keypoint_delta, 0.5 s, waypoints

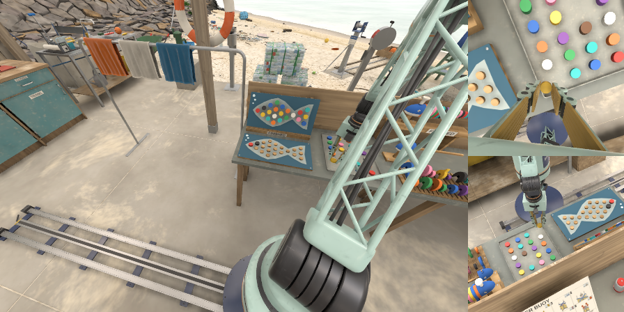R 586 694 633, 0 100 0, 72 0 -69, 30. Base. Camera 772, 0 73 68, 100 0 0

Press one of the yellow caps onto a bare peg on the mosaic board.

R323487557521501478478501519 B500500500
